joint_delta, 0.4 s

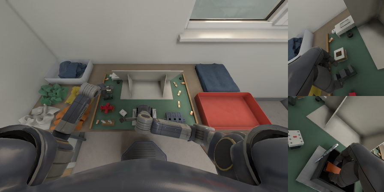R joints 27 25 -102 110 -13 -96 77, 335 14 856, 2 0 -100, 100 -2 2, 11, tips 15 27 125, 15 62 125, 6 44 66, -10 42 58, -22 41 53. L joints 75 38 -89 103 17 -70 37, 490 284 873, 0 0 -100, -97 -23 0, 22, tips 15 -21 124, 15 -73 125, 6 -43 74, -10 -40 66, -21 -39 60. Torso joints 627. Base. Head 0 58. Camera 102 1 1473, 53 0 -85, 0 -100 0

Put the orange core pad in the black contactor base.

R501496496484487502512489t501508498i500494499m500500500r500500500l500500500 L500500500500500500500501t500500500i500500500m500500500r500500499l500500500 B500500500
